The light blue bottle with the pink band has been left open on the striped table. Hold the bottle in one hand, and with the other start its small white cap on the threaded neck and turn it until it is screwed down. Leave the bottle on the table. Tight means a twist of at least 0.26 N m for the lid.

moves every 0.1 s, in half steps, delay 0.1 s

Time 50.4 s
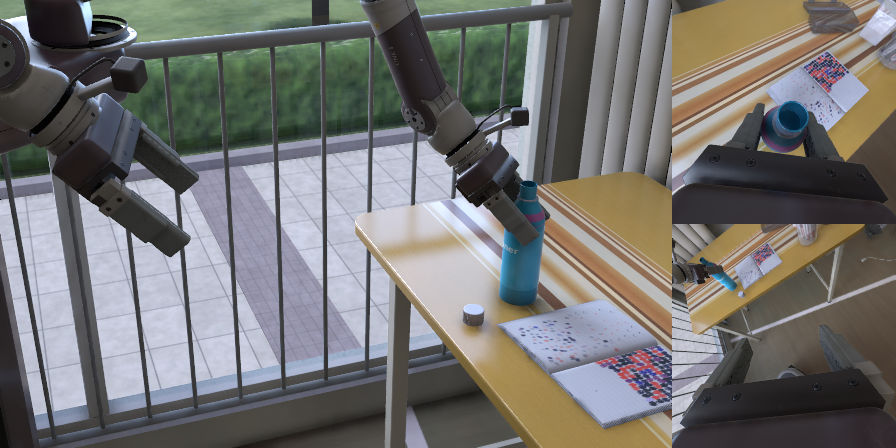C527 R459599456566573516504517402094e389496455 L567650542565570470458500409053e495549553

hold
hold
R508510512501496494500 L496474499
R520524529500492490500 L491450496500502500500
R531536544500488484500 L475434484500506500500
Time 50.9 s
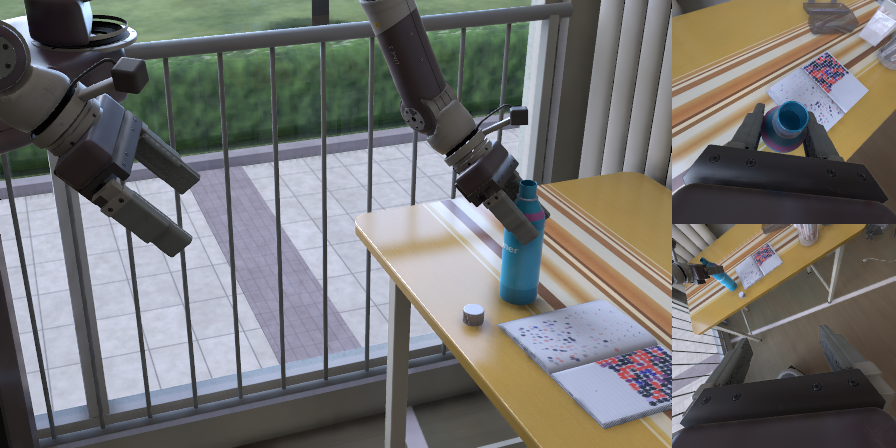C527 R460600457567572517505518402094e390497455 L567648542566569470458500409053e495548553

R539544554501486480500 L455430471500512500500
R546550560501484478500 L432448456500520502500
R547554564501482476500 L412472443500526502500
R549556566501480476500 L403490437500528502500
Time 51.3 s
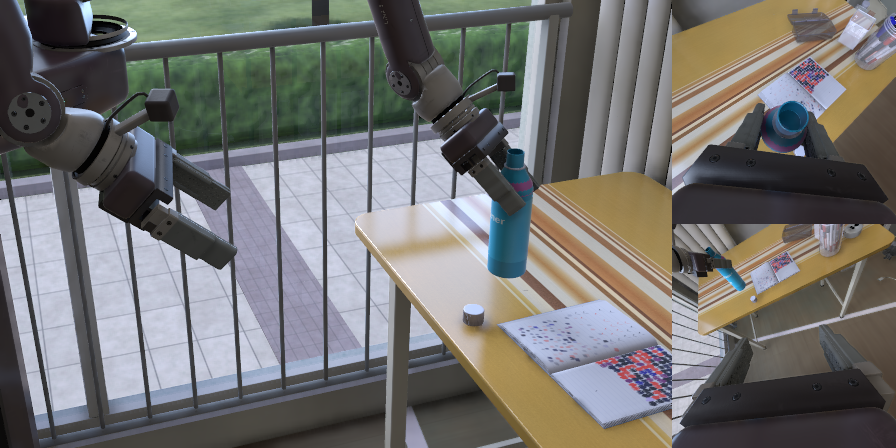C527 R469610467574563523517516403094e399510458 L559635536563570465451501413053e493532552

R548556568502480474500 L402496435500530500500
R548556568502482474500 L400500434498530500500
R547554566501482476500 L400500436498530502500
R545554565501482476500 L401500439500528502500
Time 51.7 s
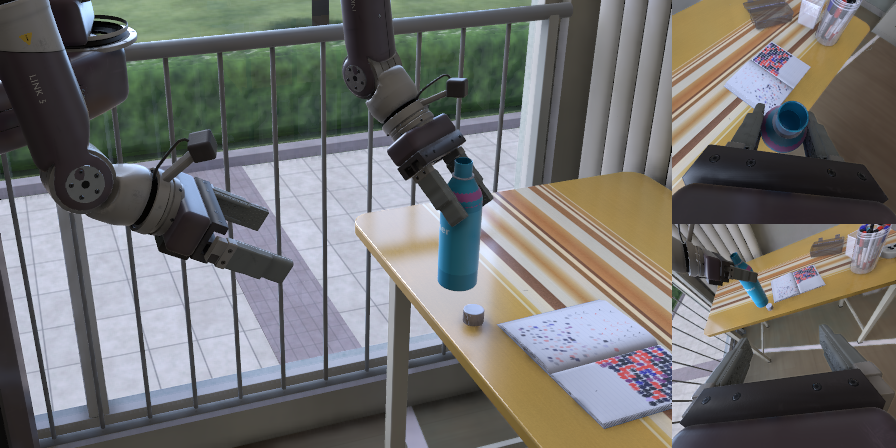C527 R481622481580550535533513406094e409530462 L539634523555570454435501424053e492526549

R545554565502482474500 L405500442500526502500
R543552563501482476500 L419500449498524500500
R540548558501484478500 L432500458498520500500
R534540551500486482500 L447500470500516502500
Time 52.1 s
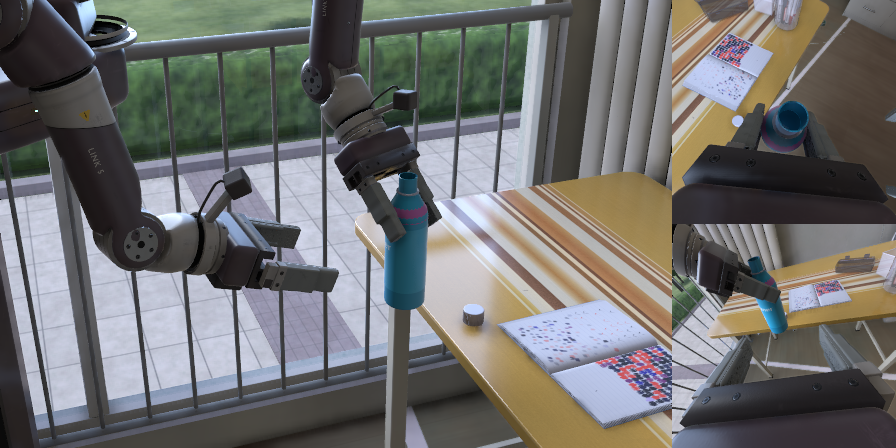C527 R492634495582535546547507412094e416551467 L520634512545570445422501437053e492525545

R526534541502488484500 L462498477500512502500
R518524531501492488500 L478498487
R512516521500494492500
R506506512
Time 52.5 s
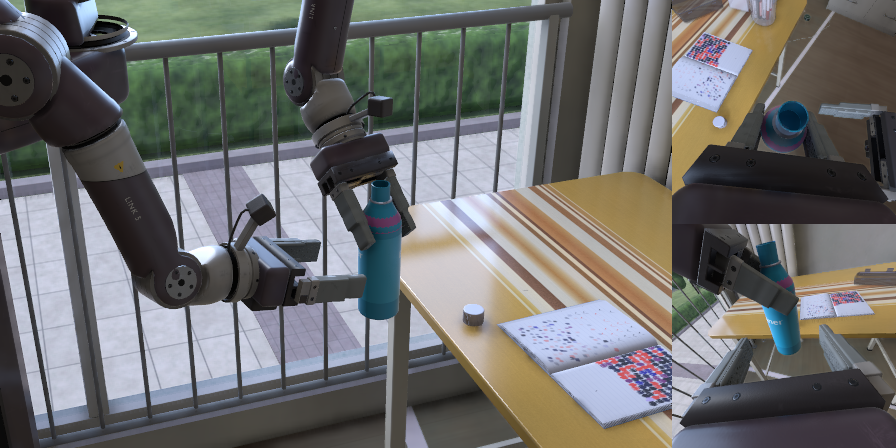C527 R498642504581526553554501416094e418567470 L512635507540570441417500444053e493525542

R499502504500498498500
hold
hold
hold
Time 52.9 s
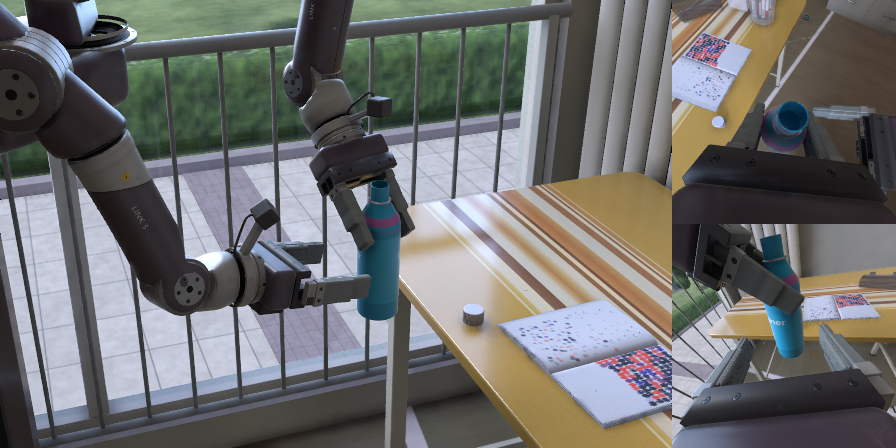C527 R499643505580524554556500417094e419569470 L512635507540570441417500444053e493525543

hold
hold
R496496499
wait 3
R512500509500500500493
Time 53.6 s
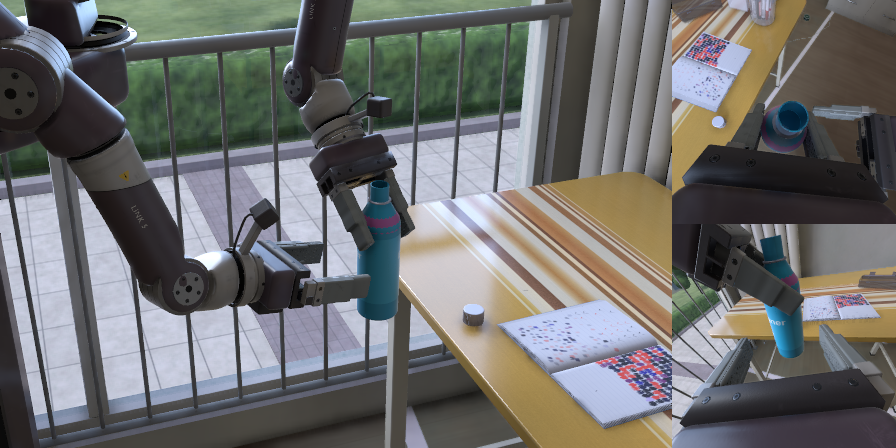C527 R499643505580524554556500417094e419569470 L512635507540570441417500444053e493525543

R527504518
R539506525500500500493
R547508529500500502500
R545508527500502502494
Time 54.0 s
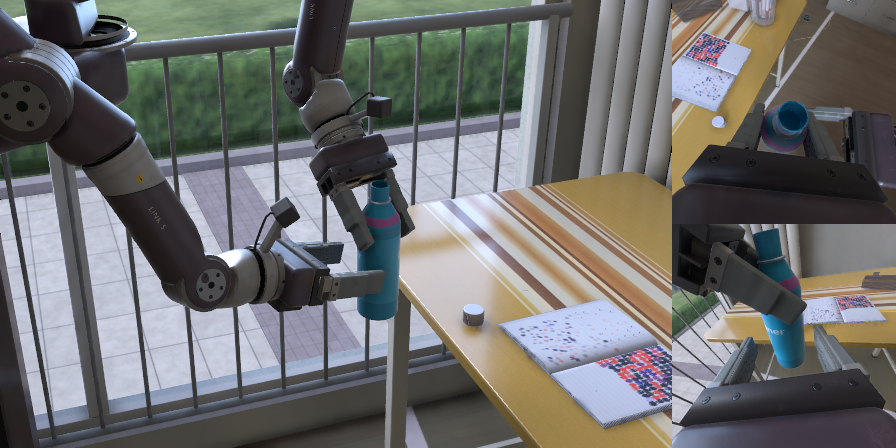C527 R506644509580524555556500417080e420573472 L512635507540570441417500444053e493525543

R536506522
R527502518
R519500515
R509500506
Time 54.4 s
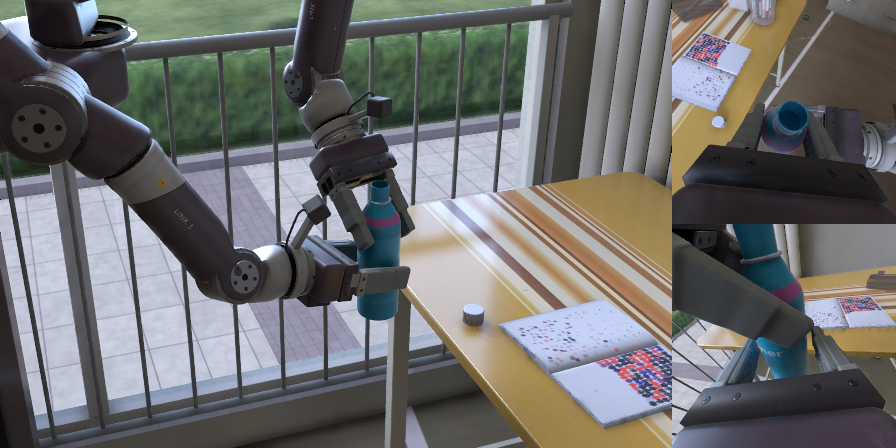C527 R514646514580525554556501417074e422580475 L512635507540570441417500444053e493525542

hold
hold
hold
R498496502500500500472
hold
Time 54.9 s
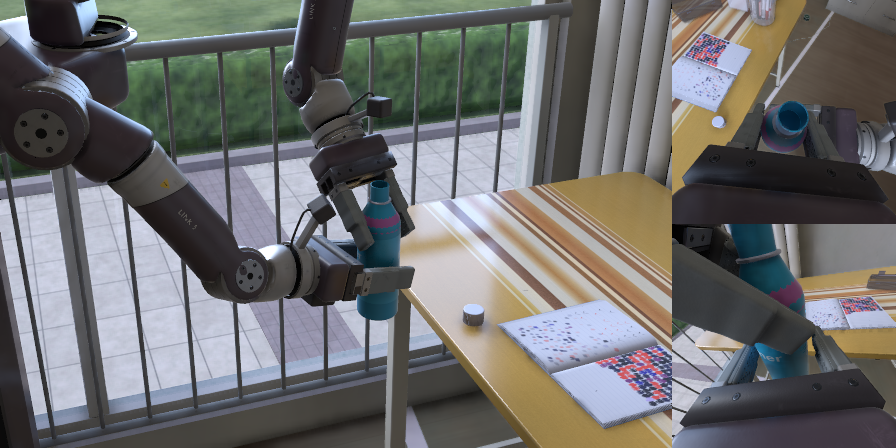C527 R515646515580525554556501417074e422581475 L512635507540570441417500444053e493525542

R498498500
hold
L496498499
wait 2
L496496499500500500515
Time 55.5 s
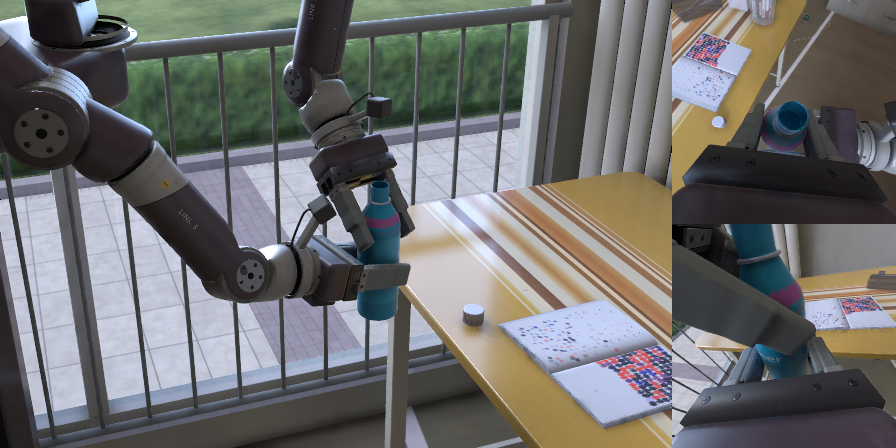C527 R515646515580525554555501417055e422581475 L512635507540570441417500444053e493525542

hold
hold
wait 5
L486492517
L473484537
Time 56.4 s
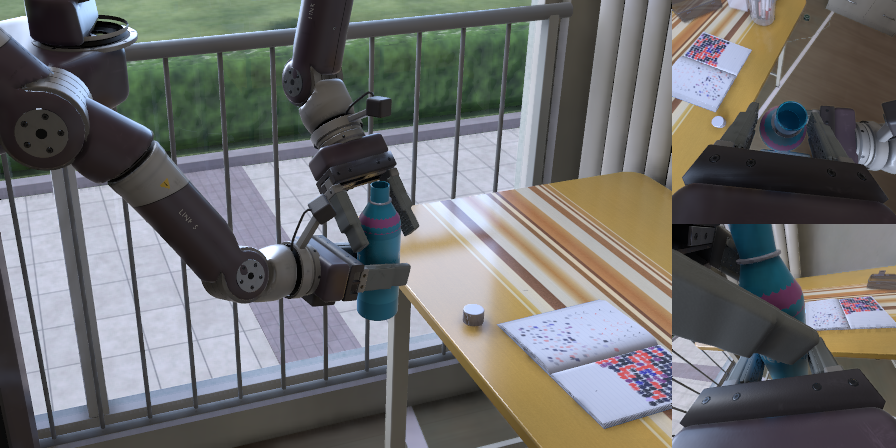C527 R515646515580525554556501417055e422581475 L512634507540570441417500444068e493525542

L461474557
R496496501 L460472569502498502500
L488476573510492510500
L520484566516488518500
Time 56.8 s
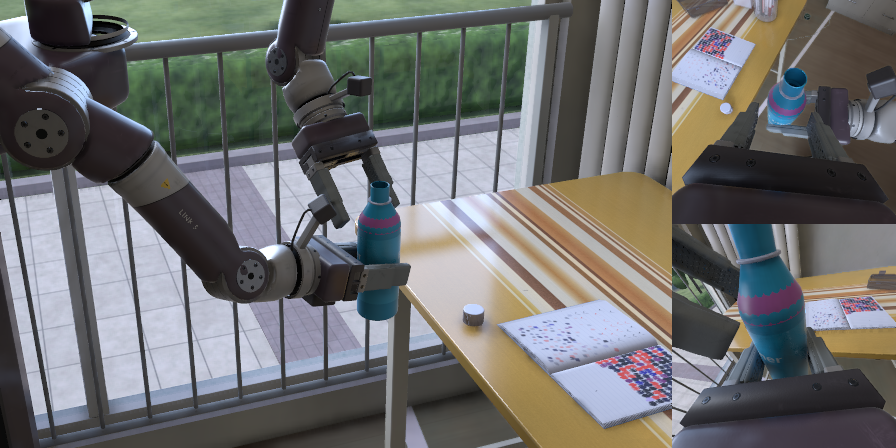C527 R515646515580525554556501417055e422581475 L505630518540570441418500443068e489521555

L544498551521484523500
L555510537523482524500
L561524522523482524500
L559536511521482523500
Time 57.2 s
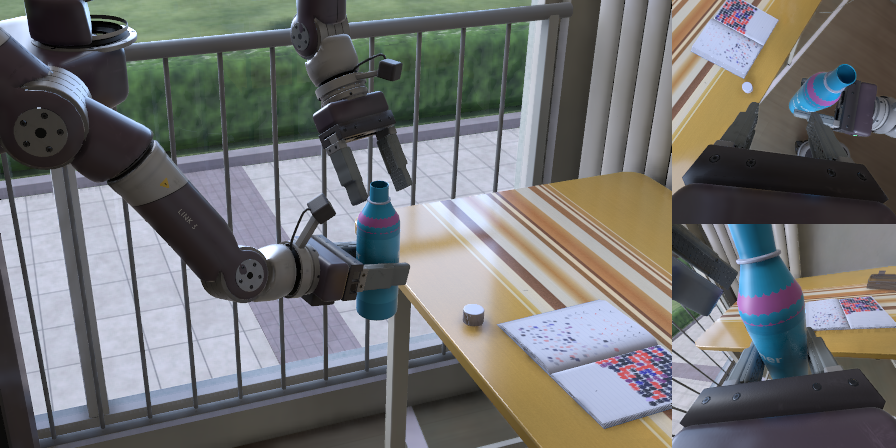C527 R515646515580525554555501417055e422581475 L513630529534583455424496435068e485513554

L556546505521482523500
L556550498523482524500
L552548495520484519500
L546542494517486514500
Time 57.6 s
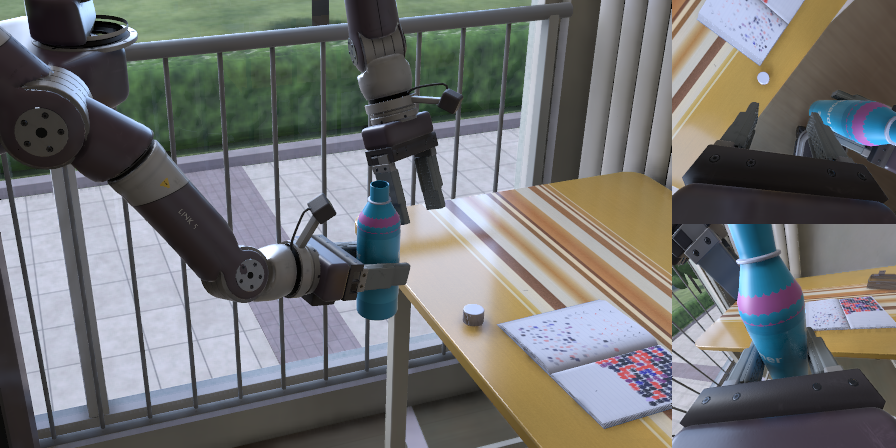C527 R515646515580525554555501417055e422581475 L525640531522594473434494425068e490519545

L543540493515486514500
L543544489517486516500
L543550489519486517500
L541548491519486515500
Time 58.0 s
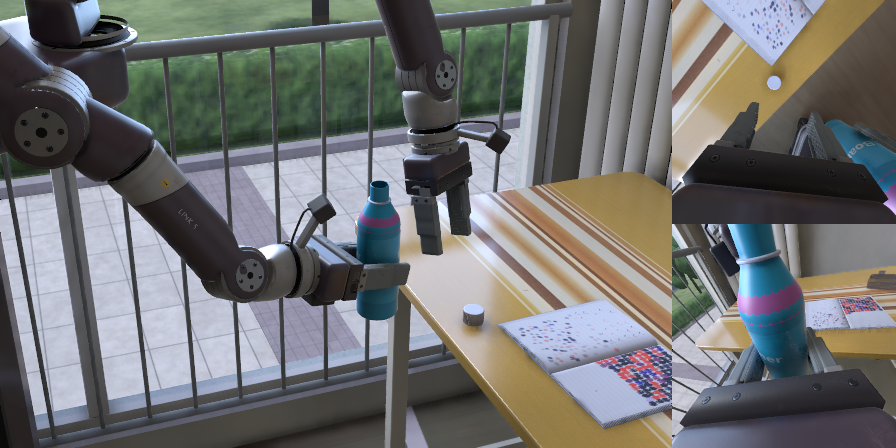C527 R515646515580525554555501417055e422581475 L535650529512598485442495419068e495531538

L537542492515488514500
L528532492512490511500
L518522494509492506500
L509510496505496503500
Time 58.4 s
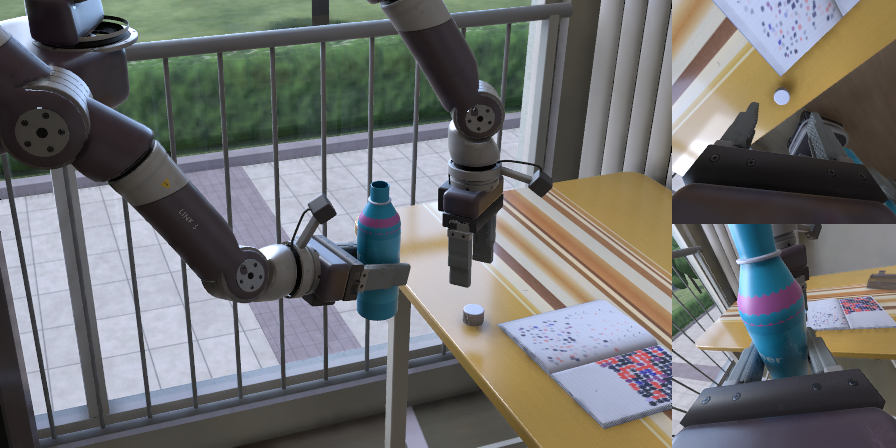C527 R515646515580525554555501417055e422581475 L543659528501600498450499414068e497548532

hold
hold
L498498500
hold
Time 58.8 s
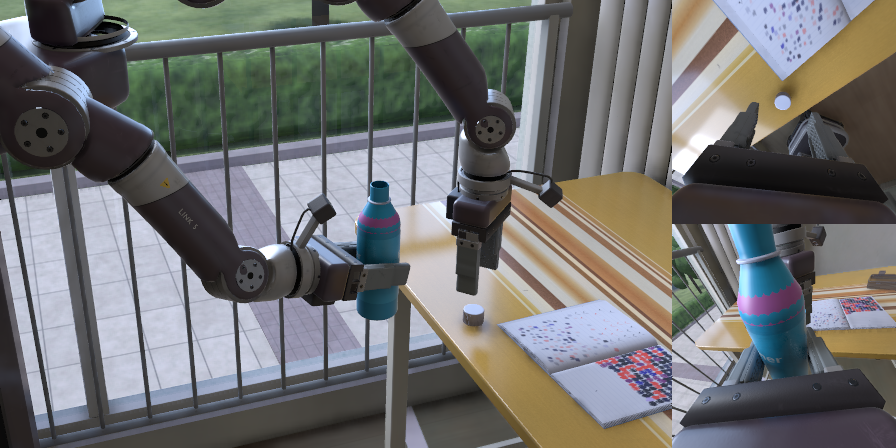C527 R515646515580525554556501417055e422581475 L545661527500600500451500413068e497552531

hold
hold
L496518499500500498478
L498540502
L497554503
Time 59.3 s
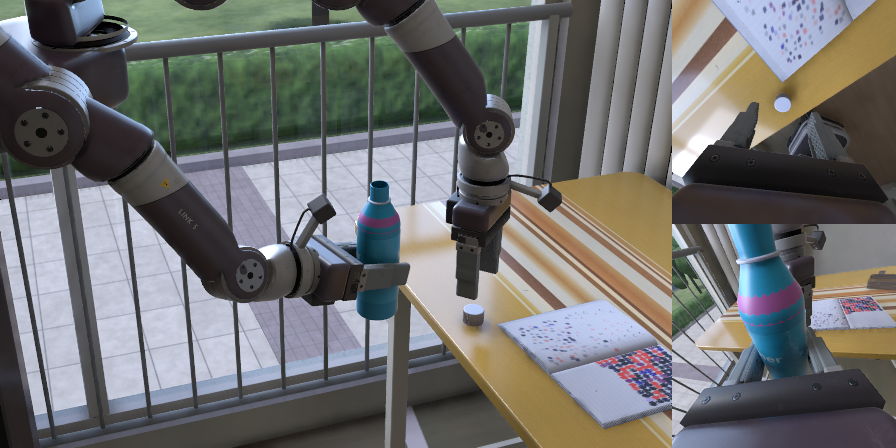C527 R515646515580525554556501417055e422581475 L545664527500600500451500413068e497554531

L497554503
L498546502
L498532502
L498514502
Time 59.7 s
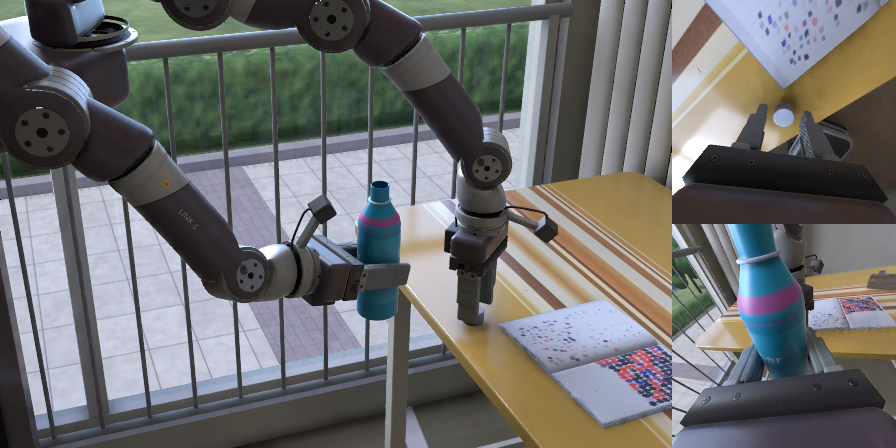C527 R515646515580525554556501417055e422581475 L545675528500600500451500413046e495567531

L498502500
L496498499498498500500
hold
hold
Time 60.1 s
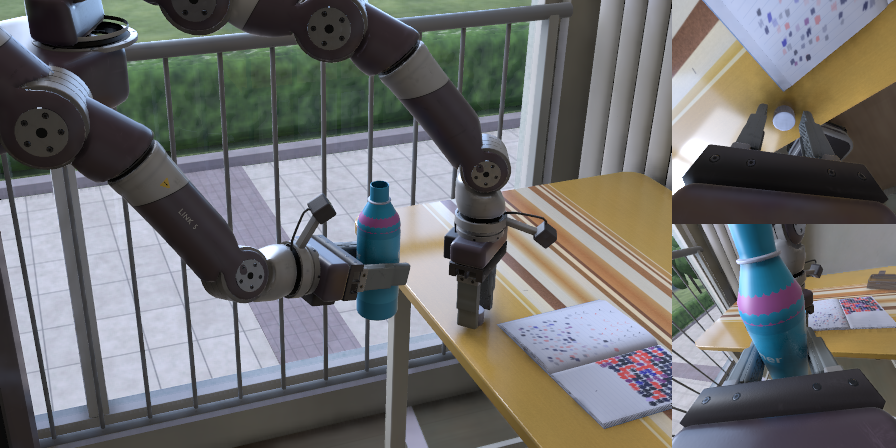C527 R515646515580525554556501417055e422581475 L545677528500600500452500412046e495570532

hold
L498496500500500498460
L498496500500500500460
L496498499500500500460
hold
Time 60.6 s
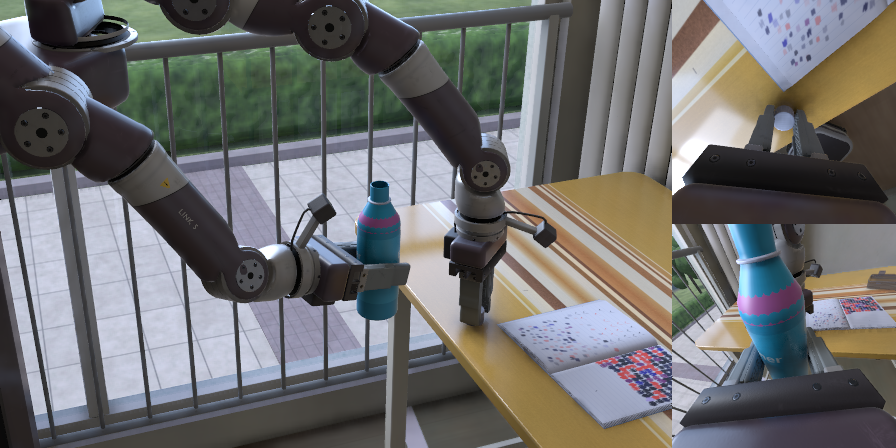C527 R515646515580525554556501417055e422581475 L545677528500600500452500412028e495570532

hold
hold
L496474501
L494448501500502500500
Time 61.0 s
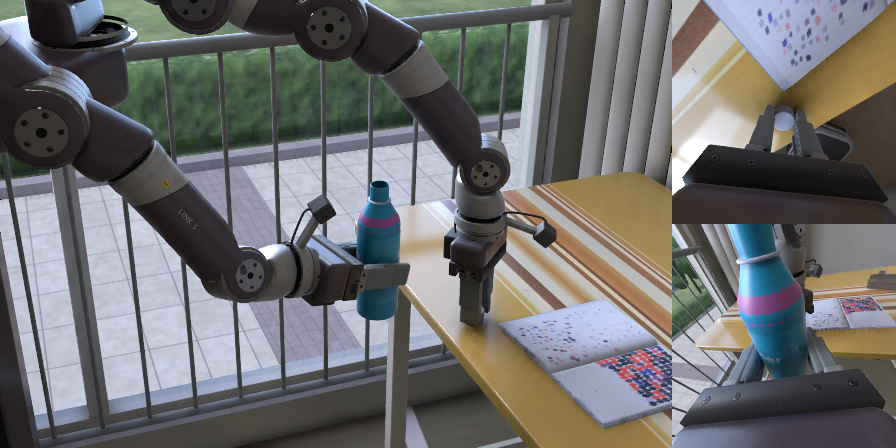C527 R515646515580525554556501417055e422581475 L545677528501600500452500412028e495570532

L485422501498502498500
L473408500498504498500
L461398501497504497500
L449400501495506495500
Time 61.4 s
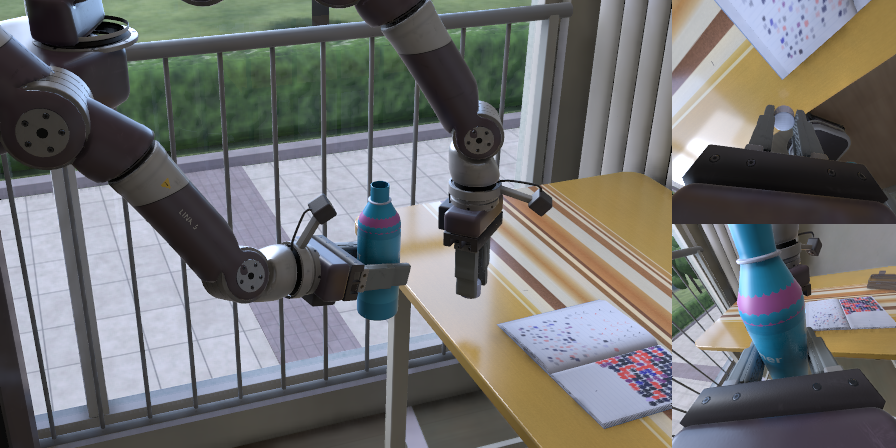C527 R515646515580525554556501417055e422581475 L542663528503600499450500413028e497550532

L442400501495508495500
L442400501495508495500
L442402501495508495500
L439404498495508495500
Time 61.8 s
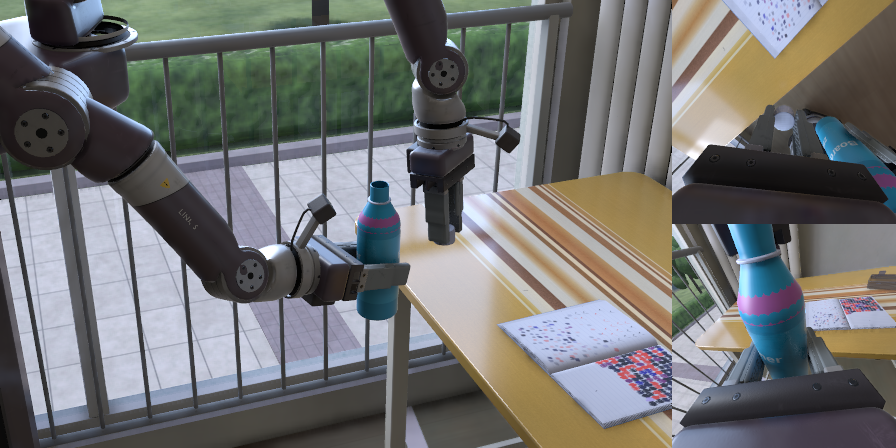C527 R515646515580525554556501417055e422581475 L531642528508600495446500416028e492523533

L438404492493508494500
L438406484494508492500
L438416474494510492500
L437428461494510492500
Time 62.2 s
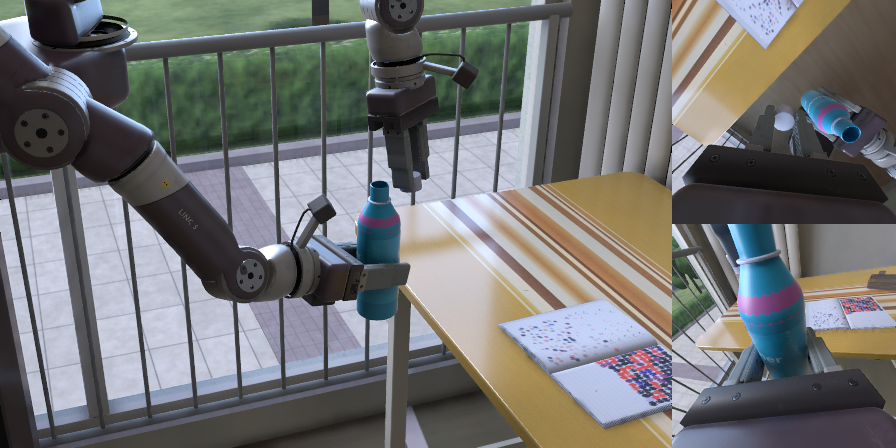C527 R515646515580525554556501417055e422581475 L519622527513599490441500419028e481502534

L445448453494508492500
L456466451494508492500
L470488460495506495500
L479502475497504497500
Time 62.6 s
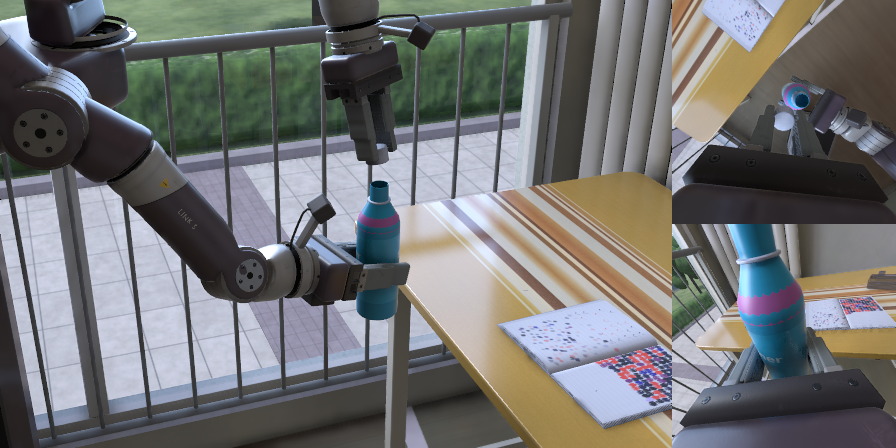C527 R515646515580525554556501417055e422581475 L508610518518597485437500423028e469491530

L489506487
hold
hold
hold
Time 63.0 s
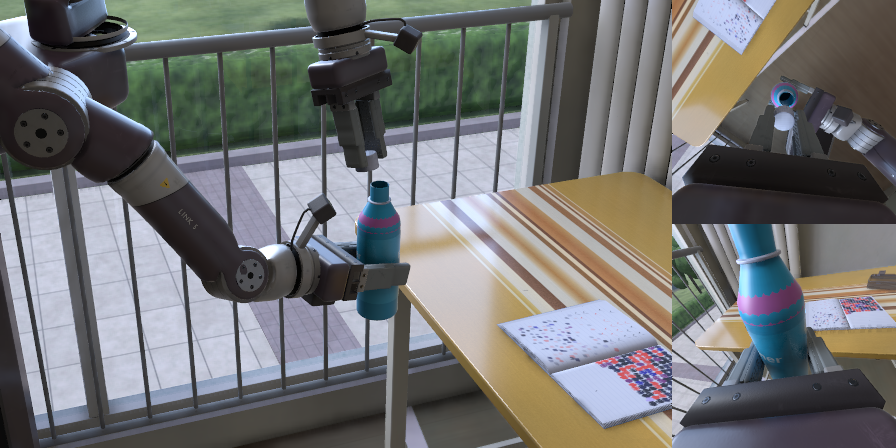C527 R515646515580525554556501417055e422581475 L505611515519597484435500424028e468491529

hold
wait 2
L506500493498500500500
L511504486
L512506484
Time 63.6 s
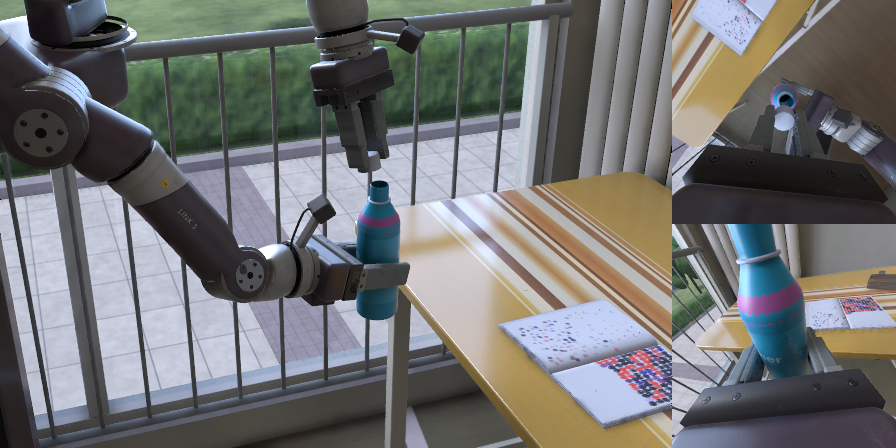C527 R515646515580525554556501417055e422581475 L506612514519597483435499424028e468491529

L509504488
hold
L498498500
hold
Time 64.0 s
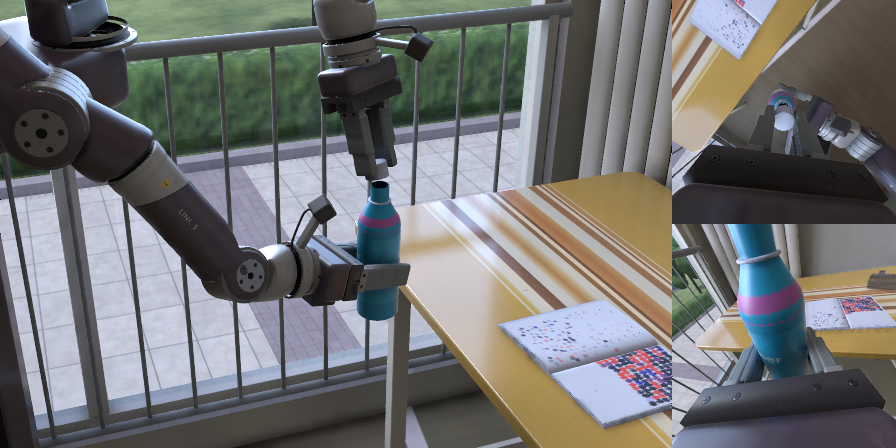C527 R515646515580525554556501417055e422581475 L508613512519597483435499424028e470493527

hold
hold
L498502500
L498506500500502500500
L498506498
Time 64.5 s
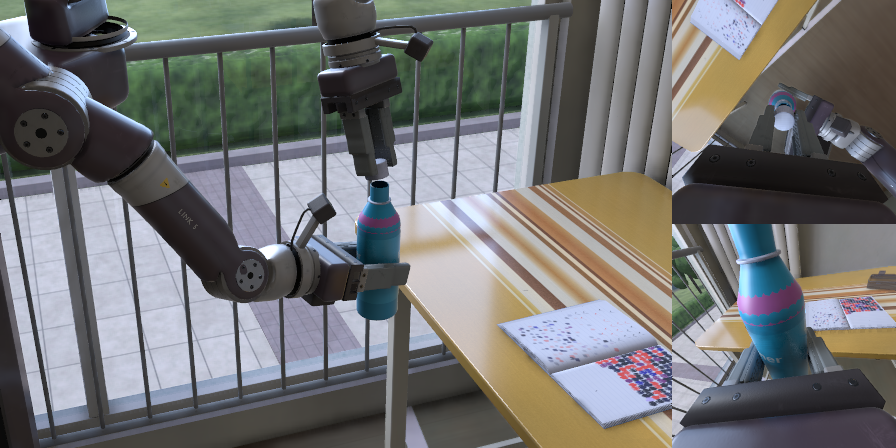C527 R515646515580525554556501417055e422581475 L508613512519597483435499424028e470493527

L500502498
L500502498
L500502498
L499504496
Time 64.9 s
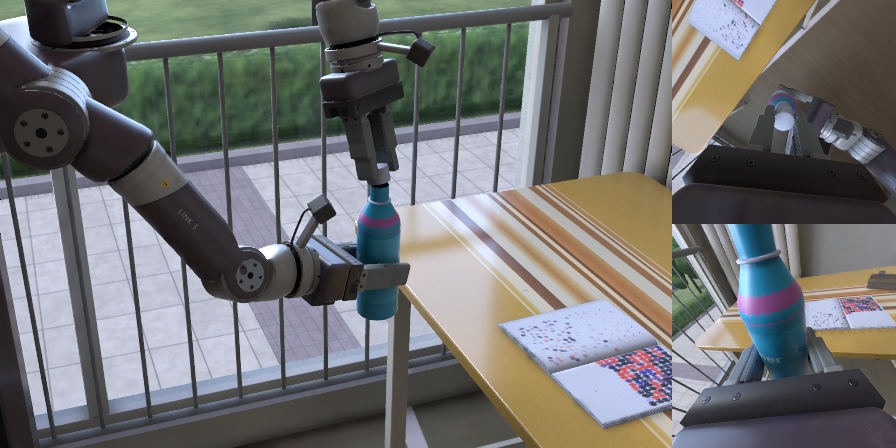C527 R515646515580525554556501417055e422581475 L509614512519597483435499424028e471494527

L499504496500500502500
L498502498505500507500
L497504497508500512500
L497506495513500515500
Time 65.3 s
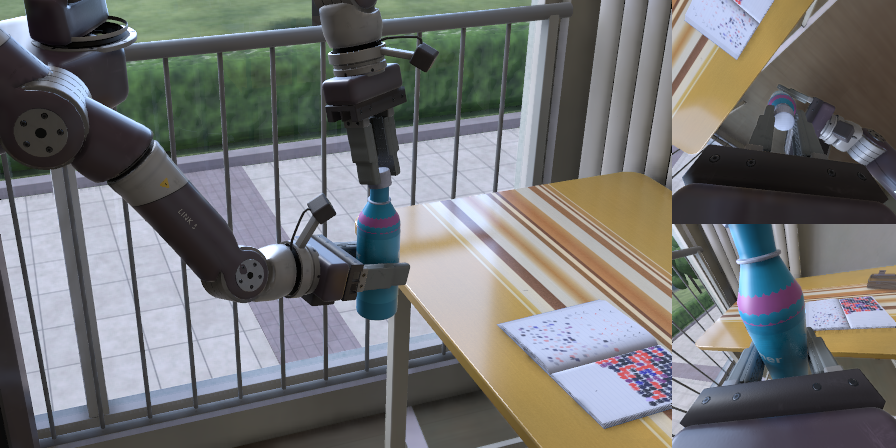C527 R515646515580525554555501417055e422581475 L509615511516597484435498424028e473495526

L497506497518500520500
L497506503520498521500
L499506506515498514500
L499504504508500508500
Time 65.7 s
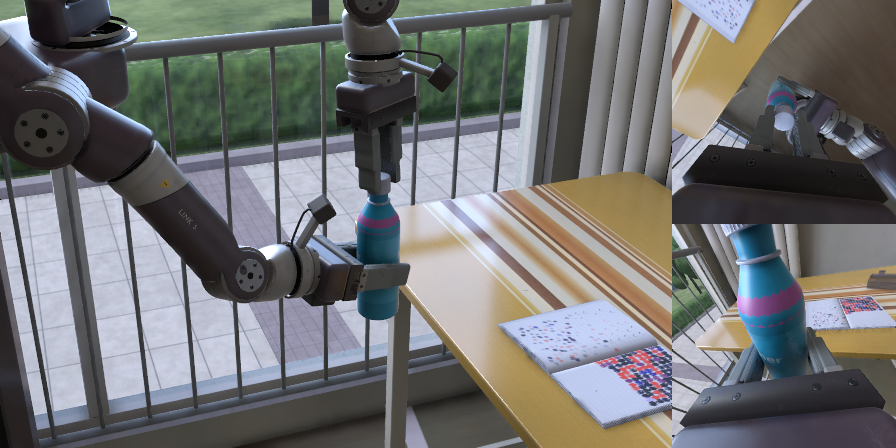C527 R515646515580525554555501417055e422581475 L509617511503600495435498424028e476498522

hold
L496500499
L496498499
L494498499500500500500
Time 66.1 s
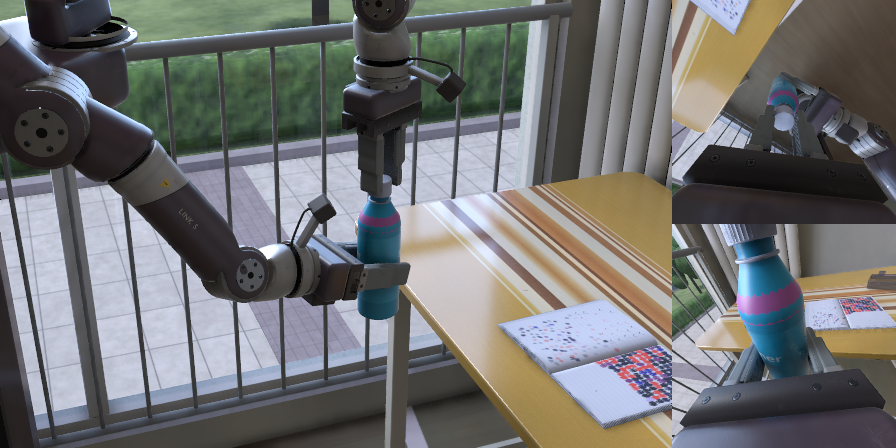C527 R515646515580525554556501417055e422581475 L510618511499600499435499424028e477500521

hold
hold
hold
hold
L496498499500516502500
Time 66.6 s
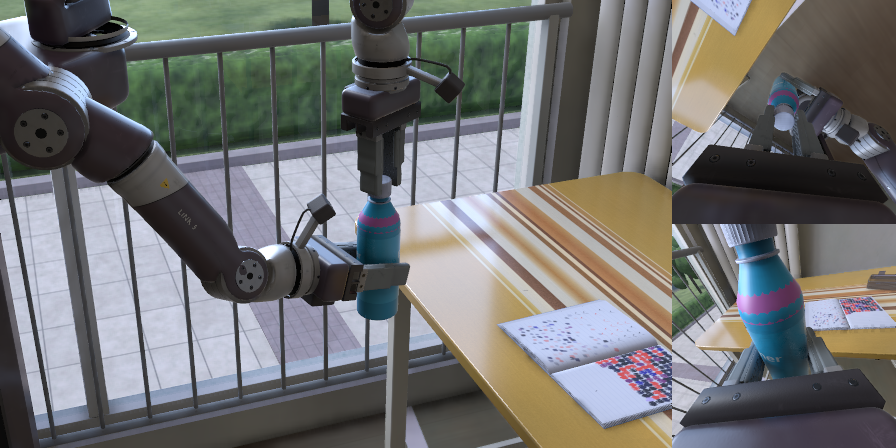C527 R515646515580525554556501417055e422581475 L509618511500600499435499424028e477500521

L496498499500540502500
L496500499500566500500
L496500499500590500500
L496500499502604500500
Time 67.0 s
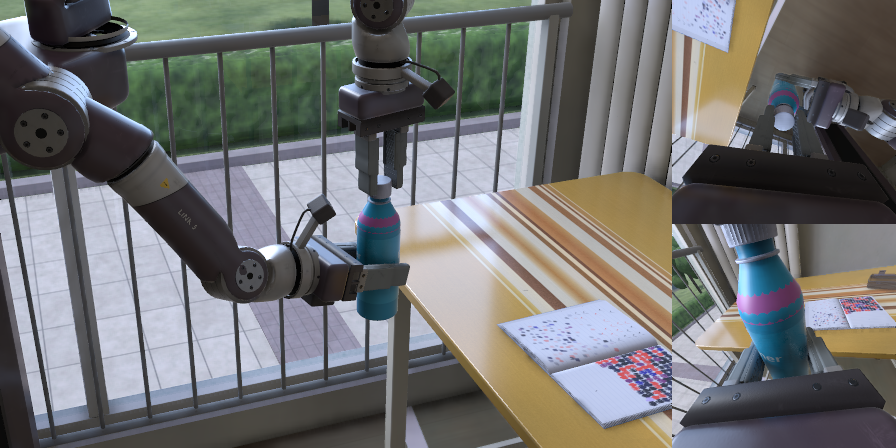C527 R515646515580525554556501417055e422581475 L509619511499600499412499452028e477500521

L498500502502610498500
L498498502500610498500
L498498502502608498500
L498500500502608498500
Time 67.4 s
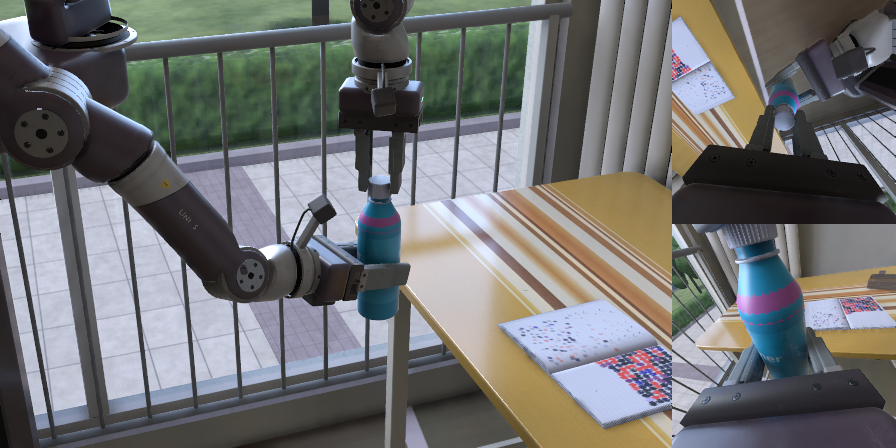C527 R515646515580525554556501417055e422581475 L509619511499600499405499530028e477500521

L500500500502610498500
L500498500500610498500
L500498500501610496500
L500500500501608496500
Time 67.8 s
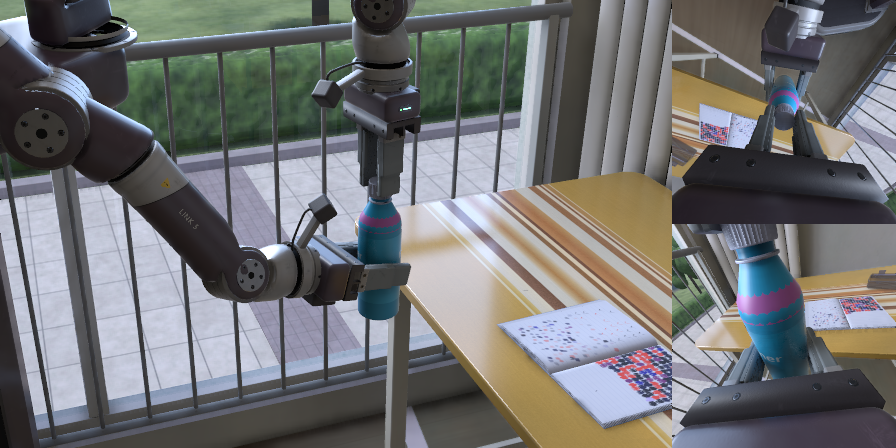C527 R515646515580525554555501417055e422581475 L509619511499600500456499590028e477500520

L500500498501608496500
L502500498499610496500
L502500498499610496500
L500498498499610496500
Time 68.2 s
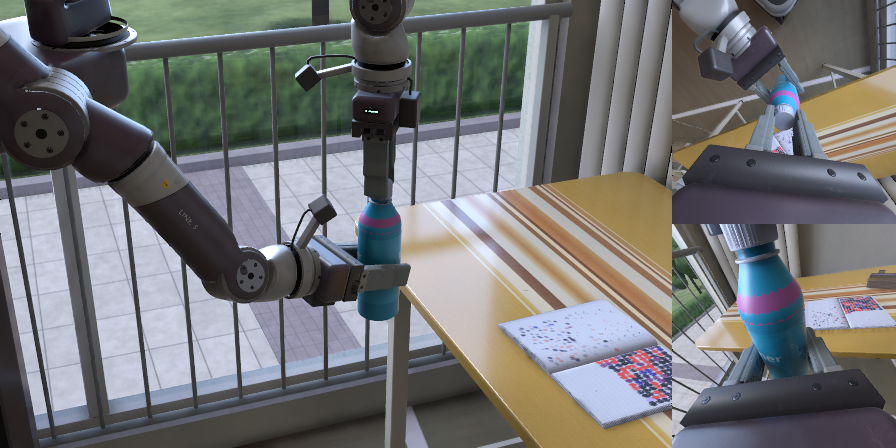C527 R515646514580525554555501417055e422581475 L509619511499600500535500594028e477500520

L500498498499610496500
L500498498500610498500
L500500498500608498500
L498500498498604498500
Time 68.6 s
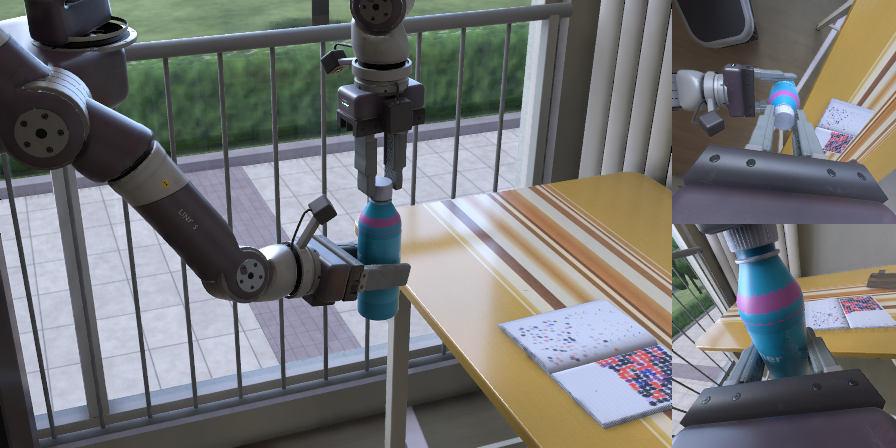C527 R515646514580525554555502417055e422581475 L509619512499600500592501539028e477500521

L498498498498596498500
L498498498498582498500
L499498496498570498500
L499500496498556498500
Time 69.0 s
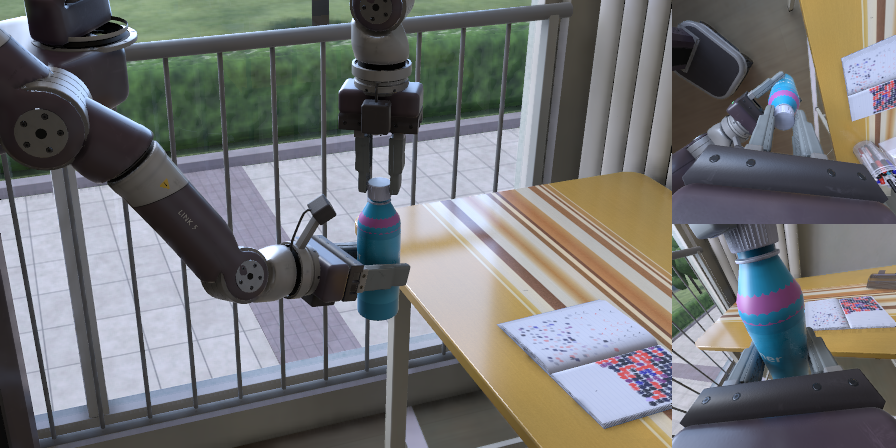C527 R515646514580525554555501417055e422581475 L509619512499600500597501474028e477500521

L498500498498542498500
L498498498498532498500
L498498498498526498500
L498500498498522500500
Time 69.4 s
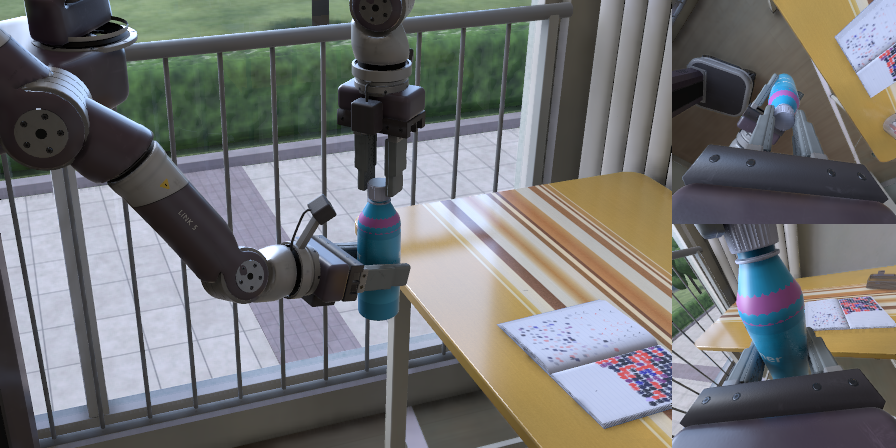C527 R515646514581525554555501417055e422581475 L509619512500600500584500446028e477500520

L498500498496518499500
L498500498496516499500
L498498498498514498500
L497498497498512498500
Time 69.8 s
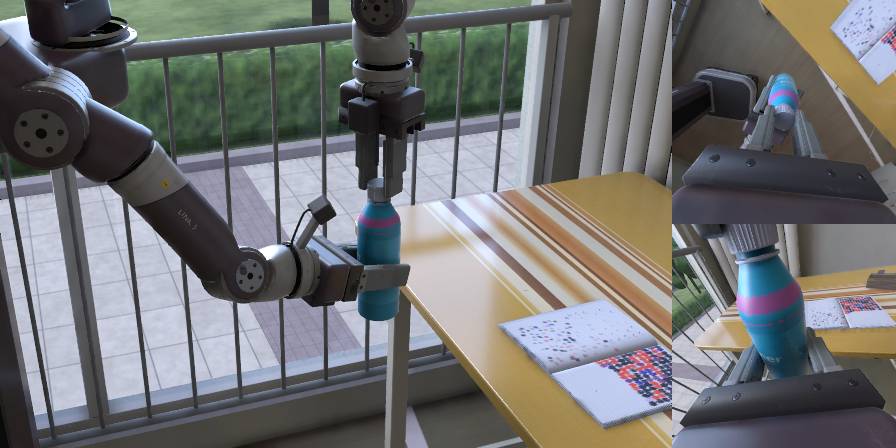C527 R515646514581525554555501417055e422581475 L509619512499600500576500435028e477500521

L497500497498510500500
L498500498498508500500
hold
hold
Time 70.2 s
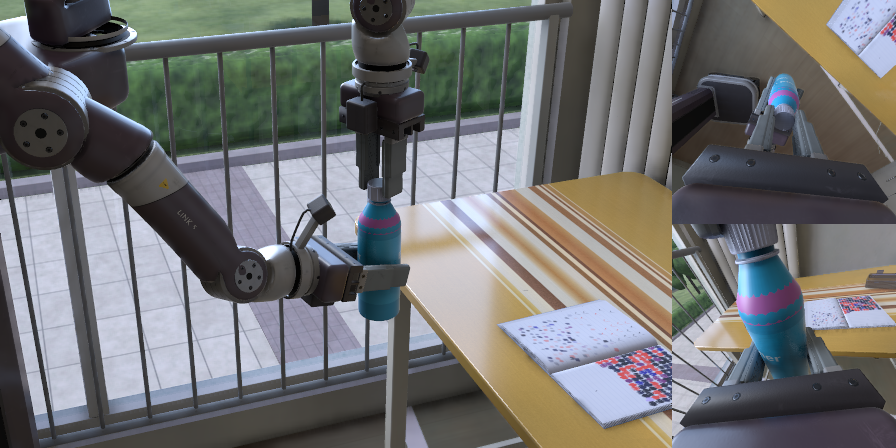C527 R515646514581525553555501416055e422581475 L509619512500600500572500431028e477500520

hold
L497498497496504499500
L497498497496506499500
L497500497498504500500
hold
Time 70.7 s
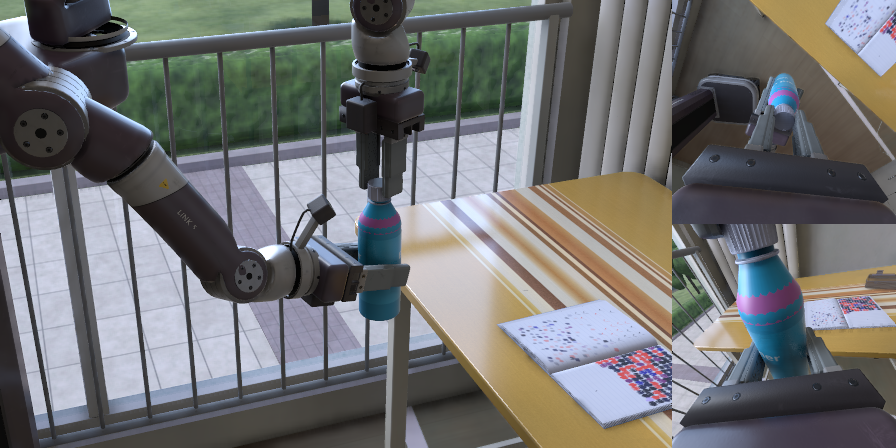C527 R515646514581525553555501416054e422581475 L509619512500600500571500430028e477500521

hold
L498498500500500500500
hold
L496498499
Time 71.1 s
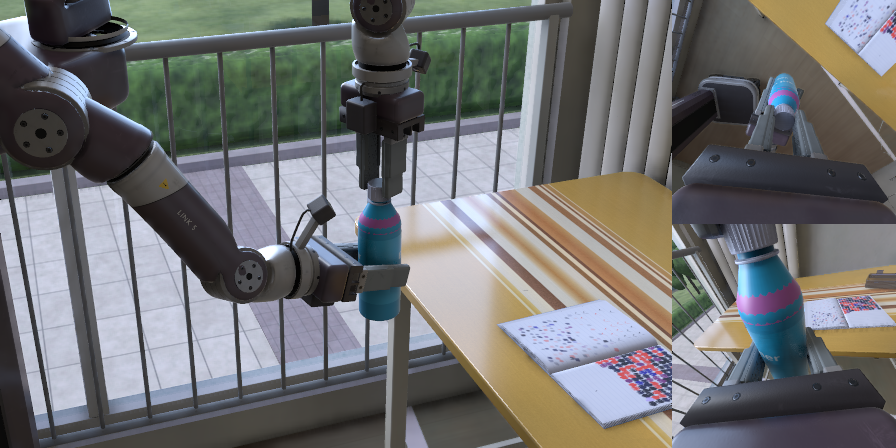C527 R515646514581525553555501416054e422581476 L509619512500600500571500430028e477500521

hold
L498498500500500500500
L498498500
hold
